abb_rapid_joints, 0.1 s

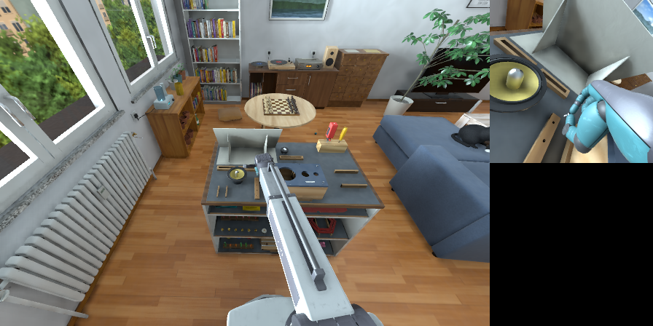R joints -9 81 156 -9 -45 13, 781 113 95, 0 -1 -100, 100 0 0, 0, tips 18 38 104, 20 54 103, 7 32 74, -8 29 67, -17 31 59. Torso joints 694. Base. Camera 37 174 879, 73 2 -69, 2 -100 0
MoveAbsJ [-9.1,81.1,156.0,-8.5,-45.1,12.9], vmax, fine, tool0;
g_MoveTo 0.0;
Set_thumb [17.6,37.9,104.3];
Set_index [19.5,54.1,102.9];
Set_middle [6.9,32.1,73.8];
Set_ring [-7.9,28.7,67.1];
Set_little [-16.6,31.3,58.6];
Set_torso [694.0];
Set_base [0.0,0.0,0.0];

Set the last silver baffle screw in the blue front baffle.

MoveAbsJ [-8.1,84.5,134.6,-7.2,-48.4,10.8], vmax, fine, tool0;
Set_thumb [17.8,41.8,101.8];
Set_index [20.0,50.3,100.8];
Set_middle [6.9,32.0,73.6];
Set_ring [-8.1,28.7,65.7];
Set_little [-16.1,31.3,59.2];
